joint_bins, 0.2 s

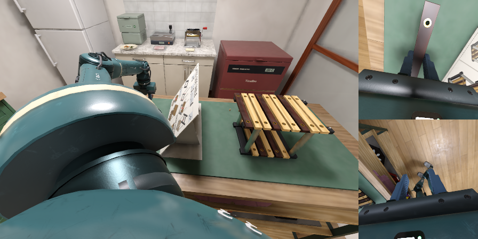R joints 140 74 -126 107 -74 99 -103, 387 -391 322, 0 1 -100, -73 -68 0, 46. L joints 57 86 -84 48 -73 68 12, 285 739 75, 0 1 -100, 81 -59 0, 23. Torso joints 473. Base. Head 57 43. Camera 74 70 567, 40 62 -68, 84 -54 0

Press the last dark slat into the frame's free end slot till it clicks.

128 128 128 128 128 128 128 106 140 146 141 177 105 143 165 0 128 128 128 128 128 128
